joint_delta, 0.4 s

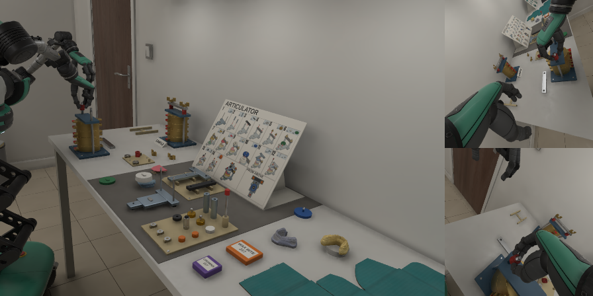R joints 147 19 -105 115 99 -50 56, 401 114 191, -2 0 -100, 72 69 -1, 14, tips 15 30 124, 24 59 125, 7 59 125, -10 43 56, -22 42 51. L joints 149 102 -92 124 111 -93 -1, 369 350 263, 0 -1 -100, -86 52 0, 64, tips 15 -7 124, 24 -86 125, 6 -86 126, -10 -41 66, -21 -39 60. Torso joints 156. Base. Camera 650 -1449 513, 22 93 -31, 98 -21 6

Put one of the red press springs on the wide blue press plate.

R493494483511472518523487t501510497i499495499m499494498r500500500l500500500 L499501499501499501499499t500501500i500499500m500500500r500500499l499500500 B500500500
